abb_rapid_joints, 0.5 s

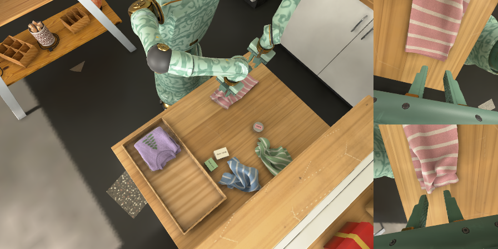R joints 128 23 -119 95 -91 87 -61, 527 -110 110, -11 -1 -99, 98 13 -11, 30. L joints 133 24 -123 104 -86 79 -38, 492 108 106, -11 -1 -99, -98 -15 11, 30. Torso joints 177. Base. Camera 815 -543 1011, -28 20 -94, 61 79 -1
T_ROB_R: MoveAbsJ [127.9,23.0,-118.7,95.2,-90.6,86.8,-61.2], vmax, fine, tool0;
T_ROB_R: g_MoveTo 30.1;
T_ROB_L: MoveAbsJ [132.5,23.9,-123.1,104.2,-85.7,78.6,-38.0], vmax, fine, tool0;
T_ROB_L: g_MoveTo 30.5;
Set_torso [177.3];
Set_base [0.0,0.0,0.0];

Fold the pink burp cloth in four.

T_ROB_R: MoveAbsJ [128.4,23.4,-118.4,96.3,-91.5,85.7,-59.6], vmax, fine, tool0;
T_ROB_R: g_MoveTo 34.1;
T_ROB_L: MoveAbsJ [134.1,23.4,-124.1,105.5,-86.0,77.0,-35.9], vmax, fine, tool0;
T_ROB_L: g_MoveTo 34.5;
Set_base [-0.1,0.0,0.0];
